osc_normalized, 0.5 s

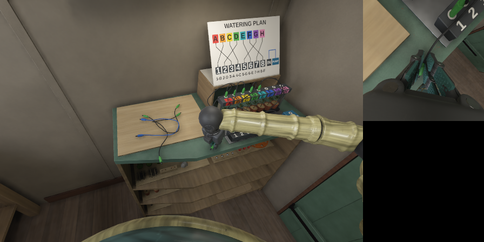R 637 -49 905, 30 -20 -93, -54 -84 0, 10. Base. Camera 130 16 1520, 70 14 -70, 20 -98 0

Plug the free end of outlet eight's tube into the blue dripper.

[0.026, -0.051, 0.336, -0.023, -0.122, 0.063, 0.99, 0.000, 0.000, 0.000]
